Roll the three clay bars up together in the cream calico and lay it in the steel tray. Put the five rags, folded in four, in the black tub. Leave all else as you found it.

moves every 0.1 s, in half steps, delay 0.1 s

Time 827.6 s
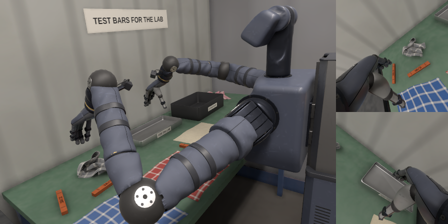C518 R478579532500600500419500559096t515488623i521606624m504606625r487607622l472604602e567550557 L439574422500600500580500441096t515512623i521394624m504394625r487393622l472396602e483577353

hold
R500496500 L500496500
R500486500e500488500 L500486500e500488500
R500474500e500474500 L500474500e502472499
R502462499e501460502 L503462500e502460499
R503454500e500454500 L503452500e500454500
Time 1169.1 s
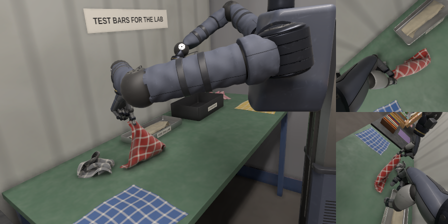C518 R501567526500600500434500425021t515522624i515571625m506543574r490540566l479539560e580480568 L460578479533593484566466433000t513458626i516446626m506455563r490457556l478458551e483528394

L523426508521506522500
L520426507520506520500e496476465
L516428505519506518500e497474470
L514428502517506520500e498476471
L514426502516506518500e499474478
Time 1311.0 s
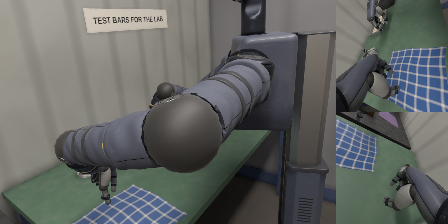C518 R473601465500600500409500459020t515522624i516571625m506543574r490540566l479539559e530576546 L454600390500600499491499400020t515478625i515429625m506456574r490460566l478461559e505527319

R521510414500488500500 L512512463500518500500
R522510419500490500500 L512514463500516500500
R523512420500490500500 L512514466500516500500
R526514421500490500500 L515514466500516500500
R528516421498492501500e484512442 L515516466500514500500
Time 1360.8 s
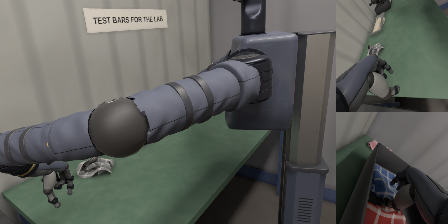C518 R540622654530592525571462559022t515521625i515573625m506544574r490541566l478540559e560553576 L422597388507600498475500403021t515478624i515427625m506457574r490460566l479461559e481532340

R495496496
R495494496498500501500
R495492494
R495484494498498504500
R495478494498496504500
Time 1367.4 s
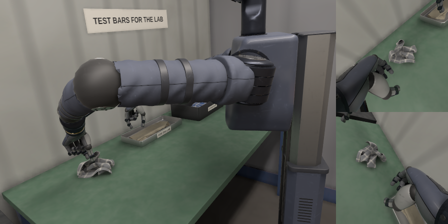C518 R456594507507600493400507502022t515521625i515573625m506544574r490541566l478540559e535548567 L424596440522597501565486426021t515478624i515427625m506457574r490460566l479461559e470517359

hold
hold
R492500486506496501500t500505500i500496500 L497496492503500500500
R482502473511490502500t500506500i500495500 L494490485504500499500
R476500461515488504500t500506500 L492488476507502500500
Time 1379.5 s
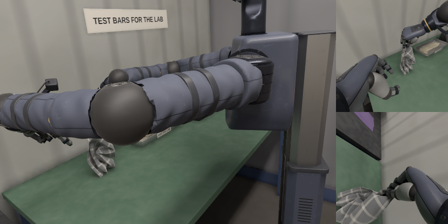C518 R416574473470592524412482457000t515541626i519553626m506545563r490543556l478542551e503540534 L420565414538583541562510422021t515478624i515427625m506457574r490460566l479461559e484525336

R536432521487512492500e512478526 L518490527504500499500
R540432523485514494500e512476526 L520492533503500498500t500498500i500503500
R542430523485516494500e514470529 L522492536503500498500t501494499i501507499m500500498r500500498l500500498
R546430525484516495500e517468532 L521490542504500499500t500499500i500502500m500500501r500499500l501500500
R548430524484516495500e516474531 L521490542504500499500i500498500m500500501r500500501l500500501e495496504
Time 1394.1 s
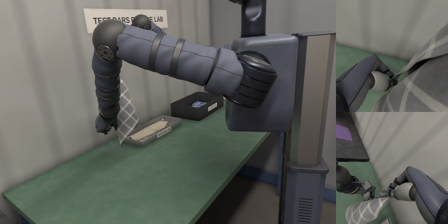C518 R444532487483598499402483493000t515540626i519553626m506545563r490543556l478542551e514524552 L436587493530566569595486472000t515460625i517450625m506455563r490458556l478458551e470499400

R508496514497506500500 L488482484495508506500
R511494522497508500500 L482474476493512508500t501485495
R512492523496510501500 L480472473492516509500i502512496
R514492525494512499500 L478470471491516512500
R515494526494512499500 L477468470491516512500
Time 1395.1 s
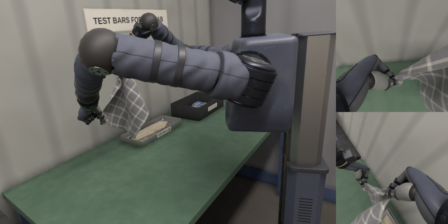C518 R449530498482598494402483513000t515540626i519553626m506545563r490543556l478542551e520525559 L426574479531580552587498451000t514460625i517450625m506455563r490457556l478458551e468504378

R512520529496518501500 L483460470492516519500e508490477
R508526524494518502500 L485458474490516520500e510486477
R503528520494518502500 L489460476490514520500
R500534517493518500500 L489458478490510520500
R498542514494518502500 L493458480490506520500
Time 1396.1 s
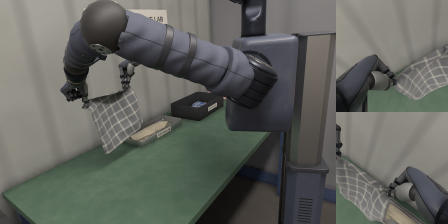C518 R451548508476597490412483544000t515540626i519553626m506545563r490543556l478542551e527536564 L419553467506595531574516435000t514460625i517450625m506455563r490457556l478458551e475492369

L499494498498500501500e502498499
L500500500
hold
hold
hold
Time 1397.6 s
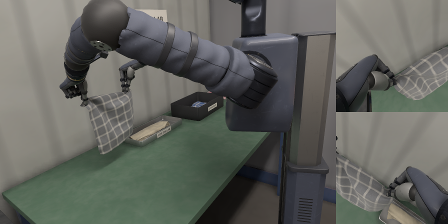C518 R450550508475596490413483546000t515540626i519553626m506545563r490543556l478542551e527537565 L419551466504596529573517434000t514460625i517450625m506455563r490457556l478458551e476492369

hold
hold
hold
hold
hold
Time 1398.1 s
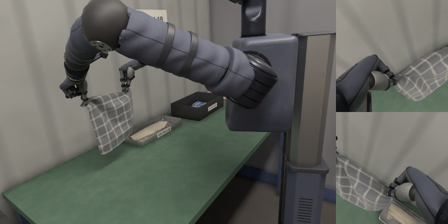C518 R450550508475596490413483546000t515540626i519553626m506545563r490543556l478542551e527537565 L419551466504596529573517434000t514460625i517450625m506455563r490457556l478458551e476492369

hold
hold
hold
hold
hold
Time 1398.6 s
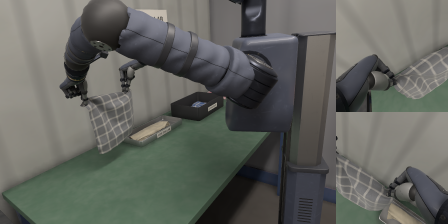C518 R450550508475596490413483546000t515540626i519553626m506545563r490543556l478542551e527537565 L419551466504596529573517434000t514460625i517450625m506455563r490457556l478458551e476492369

hold
hold
hold
hold
R495510504 L494510502
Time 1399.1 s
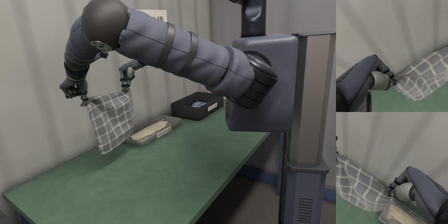C518 R450550508475596490413483546000t515540626i519553626m506545563r490543556l478542551e527537565 L419551466504596529573517434000t514460625i517450625m506455563r490457556l478458551e476492369

R488524507 L488522507498500501500
R482534509 L483534510
R480538510 L480538510498500501500
R480540510 L480540510498500504500e484528515
R483540510 L482540509e484528515
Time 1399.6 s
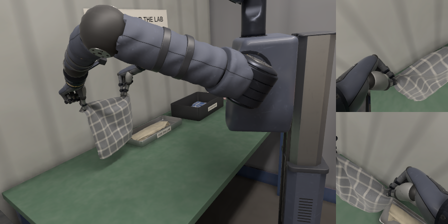C518 R447557510475596490413483546000t515540626i519553626m506545563r490543556l478542551e528540565 L416557468503596528573517434000t514460625i517450625m506455563r490457556l478458551e473495372

R488540507 L488540507498498501500e488522514
R491536504 L491536504
R498532501 L498532501
R506528495 L505528494e494520495
R514526489499500498500 L514526489499500498500e498516487
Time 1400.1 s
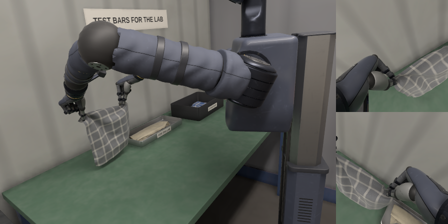C518 R443567512475596490413483546000t515540626i519553626m506545563r490543556l478542551e529545565 L413567469502596527573517434000t514460625i517450625m506455563r490457556l478458551e470501375

R519522486498502497500 L519524486e500512483
R524522482498500497500 L522522483496500498500e502512479
R526524481498500497500 L526522481
R528524481498500494500 L528522481496500495500e504510475
R530522480498500494500 L529522478496500495500e501520472
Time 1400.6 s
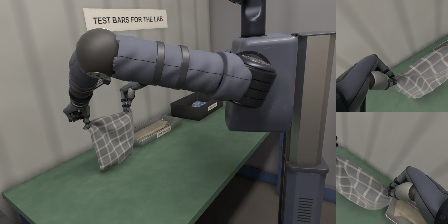C518 R449574508477597488413485547000t515540626i519553626m506545563r490543556l478542551e531549565 L418574465503597525574515434000t514460625i517450625m506455563r490457556l478458551e470505370

R529524478 L529524478496500495500e504514475
R527524480498500497500 L527524480498500497500
R526526481498500494500 L527526482498502497500e503514480
R527528482498500494500 L528530481496502495500e502526473
R529532478498500494500 L529532478496500495500e504520475
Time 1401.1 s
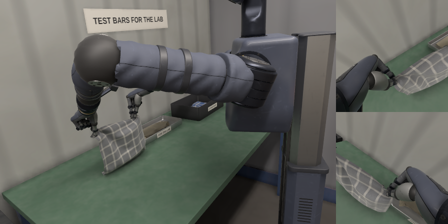C518 R456581502482597486412490547000t515540626i519553626m506545563r490543556l478542551e531552564 L425581460506597522574510433000t514460625i517450625m506455563r490457556l478458551e471508364

R530534477498500494500 L529532476496500495500e504514479
R530532477496500495500 L532534476496500495500
R532532479496500495500e504512499 L532534479496500495500
R532532479 L530532480495500496500
R530530480499500496500 L530530480495500496500
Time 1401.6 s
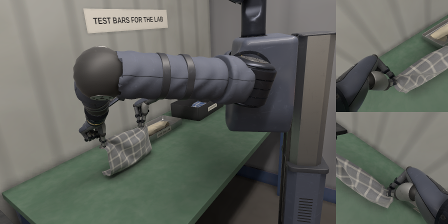C518 R465590496486598483412496547000t515540626i519553626m506545563r490543556l478542551e532556563 L434590454511598519574505433000t514460625i517450625m506455563r490457556l478458551e472513358

R527530480498500494500 L527528480496500495500
R522526483496500495500 L524526482
R519520486 L519520486498500497500
R516516488 L516516491
R508508494500500497500 L508508494
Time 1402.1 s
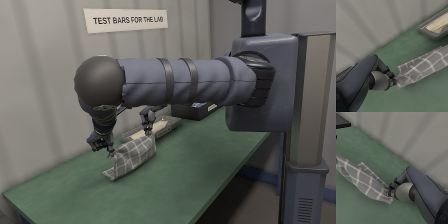C518 R472597491489598482412499547000t515540626i519553626m506545563r490543556l478542551e533561561 L441597449514598516574501433000t514460625i517450625m506455563r490457556l478458551e473516355

hold
hold
hold
hold
R505510506499504496500 L498508511495504496500
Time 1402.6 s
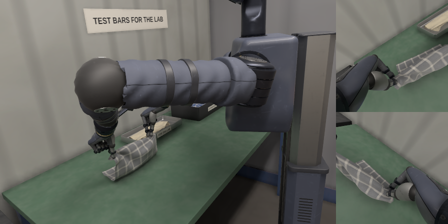C518 R473598490491598482412500547000t515540626i519553626m506545563r490543556l478542551e533562561 L442598448514598516574500433000t514460625i517450625m506455563r490457556l478458551e473517354

R509520508497508490500 L496520521491508494500e482510536
R510528513495510486500 L494528529487510492500e478516547
R509530516494510485500 L494532532486512491500e478508554
R510532513494510482500 L491530532486510491500
R507530510494506485500 L490530527486508491500
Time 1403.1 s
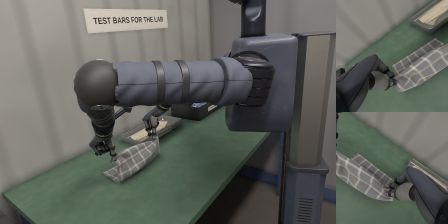C518 R475604493500598478416512554000t515540626i519553626m506545563r490543556l478542551e535563561 L440605454521598504568488428000t514459625i517450625m506455563r490457556l478458551e469518364

R502526509493502488500 L487526522488504491500
R496522511492502489500 L484522519491500492500
R488522514492502489500 L483520518491500492500
R483522518493500488500 L482520516491500492500
R480520520494500489500e500492503 L482520516492500493500
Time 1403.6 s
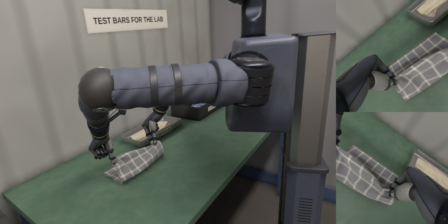C518 R474611496511595471420525554000t514540626i519552626m506545563r490543556l478542551e537565562 L437611459530595493564475428000t514459625i517450625m506455563r490457556l478458551e465523376

R479518518494500492500 L484520515492500493500
R480518517496500495500 L484518515491500494500
R482518516498500497500 L485518514491500494500
R484516515t504517495 L484518515492500493500
R485516514i500487495 L484518515492500493500
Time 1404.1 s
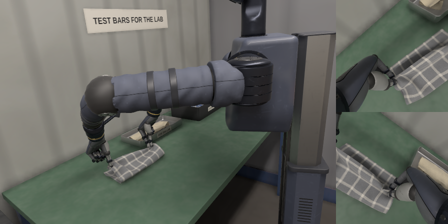C518 R469616501517593468422532553000t512541626i519551626m506545563r490543556l478542551e537564562 L433616463536592486562465430000t514459625i517450625m506455563r490457556l478458551e464529387

R487518512500500500500 L485520514491500494500
R487518512 L485518514491500494500
R487514512 L487518512492500493500
R488512511 L488514511492500493500
R492510509 L492512509
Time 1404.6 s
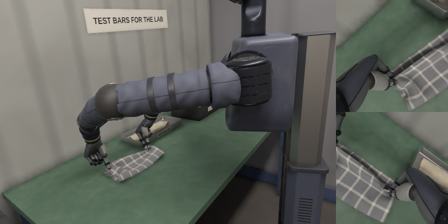C518 R465620504517593467422533553000t511540626i517551625m506545563r490543556l478542551e537565561 L429621466542588479560456433000t514459625i517450625m506455563r490457556l478458551e464536398

R495506506 L493506508498500497500t502486496
R500502503t505509497i501494498m500500502r500499502l500499501 Lt502493498i501505498m500500502r500501502l500501501
R501500502t504495499i499509501m500499504r500499504l501499503 L498500501t502505499i499490501m500500506r500501503l501501503
Rt505486499i498519501m500500508r500497507l501498507 L497500500t501514499i498483500m500503509r500502508l501502507
Rt505486498i498518499m500500506r500498507l500499504 Lt502514499i498480501m500501508r500502507l500501504
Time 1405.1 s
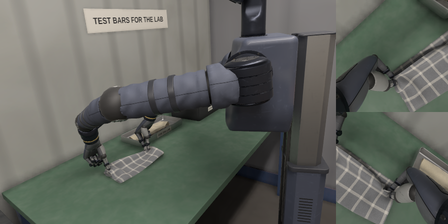C518 R464622505517593468422533553000t512537625i516553626m506544566r490542559l479541553e537565561 L428623468544587477559453434000t514463625i517447626m506456567r490458559l478459553e465539403

Ri499512498m500500506r500499505 Li499485499m500500505
Rt500496500i500504499m500500502l500500502 Li500495499r500500502l500500502
Rm500500502r500500502 Lt500501500i500501499m500500501r500500502
hold
Rl500500501 Ll501500501
Rm500499501
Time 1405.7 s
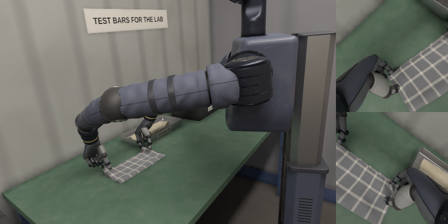C518 R464622505517593468422533553016t515525625i515569625m507544573r490540566l478540559e537565561 L428623468544587477559453434016t515475624i515431625m506457574r490460566l479461559e465540403

R500498500 Ll500500501
R501498502l501499501 L499498498
hold
R503498500 L499498498
R504496502 L496498498
R502496503 L495498496
R505494506 L495496496
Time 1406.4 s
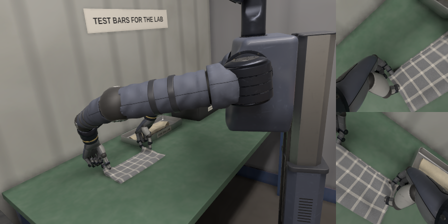C518 R465621506517593468422533553016t515525625i515569625m507543574r490540566l479539560e538565562 L427622467544587477559453434016t515475624i515431625m506457574r490460566l478461559e465539403

R507490510 L491496494
R511486514 L486494491
R515482516 L483492488501500502500
R516480518 L479490486
R516478521 L478488484502500503500
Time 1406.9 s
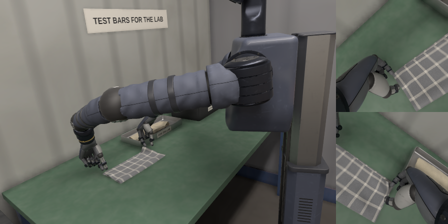C518 R467618509517593467422533553016t515525625i515569625m507543574r490540566l479539560e541563564 L424621466544587478559454434016t515475624i515431625m506457574r490460566l478461559e465540403

R514478519 L482488483
R515478516t500496500i500504500 L485486484502500503500
R513478510500496500500t500491500i500509500 L489484486502500503500e497484482
R512478509503492500500i500508500 L492480483505500504500e496480471
R512476506504486502500 L497476480506498505500e493476460
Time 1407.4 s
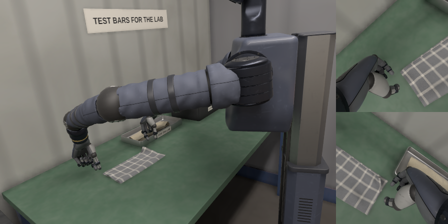C518 R471612513517593468421532552022t515521625i515573625m507543574r490540566l479539560e545560568 L419617461541589480560457433016t515475624i515431625m506457574r490460566l478461559e464538400

R514474505505482504500 L499470478508498507500e496472451
R515472504506476505500 L500466477509498508500e498468447
R515474504508472507500 L502466476509498508500
R516474501508470507500 L504466475510498507500
R514474499508468507500 L503464478512498509500
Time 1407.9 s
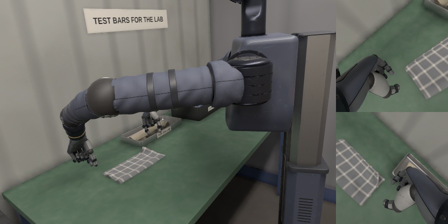C518 R475606515518595476411526538029t515516625i515578625m507543574r490540566l479539560e549555572 L419610456535593487564466431016t515475624i515431625m506457574r490460566l478461559e464530387

R513474500509468508500 L506464478510500510500
R514476499509470508500 L506466478509500508500
R514480499506472508500e517480512 L506468481509498508500
R513482500505474506500 L505472484508498507500
R508484501504480505500 L505478486506498505500
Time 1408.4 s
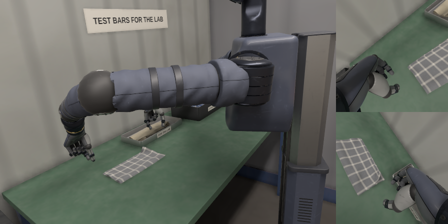C518 R479599515516598489402517513029t515516625i515578625m507543574r490540566l479539560e553551575 L420600450527596496567478429016t515475624i515431625m506457574r490460566l478461559e466524372

R506488501502486506500 L503484490505500504500
L501492494e504492489
R503498500500498500500 Le502492499
L500500500
hold
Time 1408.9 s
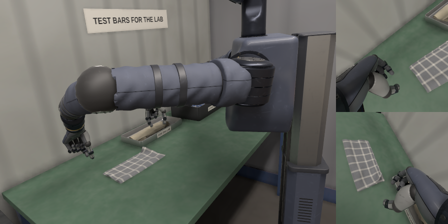C518 R480597516513599493401514502029t515516625i515578625m507543574r490540566l479539560e556549576 L420597448524597500568483429016t515475624i515431625m506457574r490460566l478461559e467521368

hold
hold
R498506494501492502500
R496512491502486503500
R496514488501482504500
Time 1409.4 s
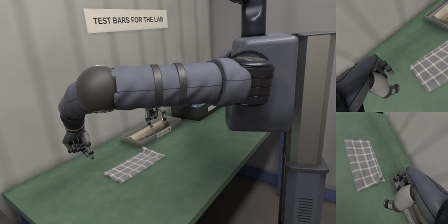C518 R480597515513599494401513498029t515516625i515578625m507543574r490540566l479539560e556549576 L420597448524597499568482429016t515475624i515431625m506457574r490460566l478461559e467521368

R496516485501478504500
R496518485501474504500
R495518484501472504500
R495520484502472506500
R495522484502472506500
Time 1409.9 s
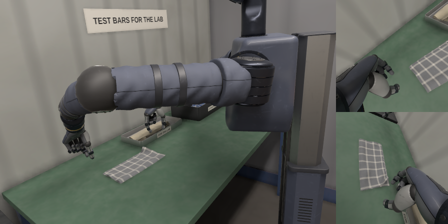C518 R478602511510599498403509476029t515516625i515578625m507543574r490540566l479539560e555551575 L420597448524597499568482429016t515475624i515431625m506457574r490460566l478461559e467521368

R495524484500472507500
R494526482499472506500
R492528483499472506500
R491528484499472506500
R492532486499470506500
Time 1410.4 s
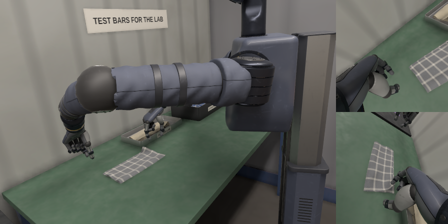C518 R476609507505600500413504451029t515516625i515578625m507543574r490540566l479539560e553553574 L420597448524597499568482429016t515475624i515431625m506457574r490460566l478461559e467521368

R489538486498468507500
R486544485498468507500
R486548485498470507500
R489544488498476504500e482512489
R491536492497484502500e487508492
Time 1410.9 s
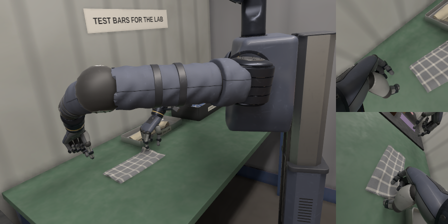C518 R473621503500600499430499428029t515516625i515578625m507543574r490540566l479539560e550558571 L420597448524597499568482429016t515475624i515431625m506457574r490460566l478461559e467521368

R495526496498492501500
R500520500
R502514499
R502510499
hold
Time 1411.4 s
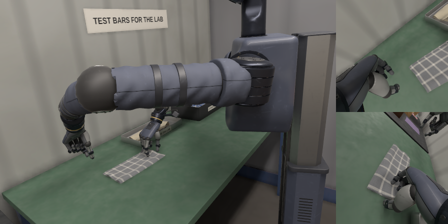C518 R472626502499600498434498425030t515516625i515577625m507543574r490540566l479539560e548560570 L420597448524597499568482429016t515475624i515431625m506457574r490460566l478461559e467521368

Rt500506500i500496500
R500508500t500507500i500495500
hold
Ri500495500
Rt500506499i500495500
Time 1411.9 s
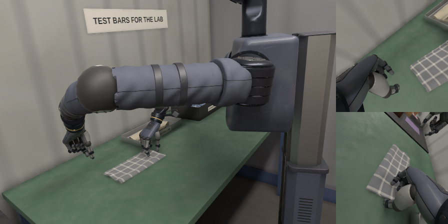C518 R472626502499600499434498425026t515518625i515573625m507543574r490540566l479539560e547560569 L420597448524597499568483429016t515475624i515431625m506457574r490460566l478461559e467522368

Rt500506499i500495500
Rt500506500i500495500
Rt500504500i500495500
Rt500504500i500495500
Rt500505500i500494500
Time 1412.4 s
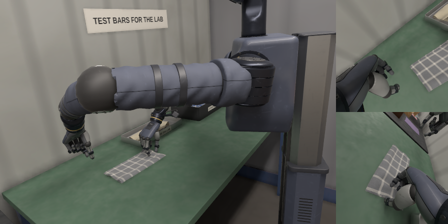C518 R472626502499600498434498425017t515523625i515568626m507543574r490540566l479539560e547560569 L420597448524597499568483429016t515475624i515431625m506457574r490460566l478461559e467522368

Rt500505500i500494500
Rt500505500i501493500
Rt500506499i500498499
R504508502502500499500t500505500
Rt500505500
